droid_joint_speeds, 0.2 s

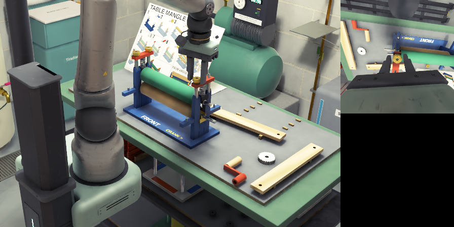R joints 128 6 125 121 -5 63 168, 390 -40 240, 0 0 -100, -20 98 0, 34. Torso joints 525. Base. Camera -645 -963 904, 62 61 -50, 71 -70 2

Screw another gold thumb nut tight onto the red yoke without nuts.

[-0.02, 0.00, -0.02, 0.00, 0.00, 0.00, -0.08, 0.64, 0.000, 0.000, 0.000, 0.00]
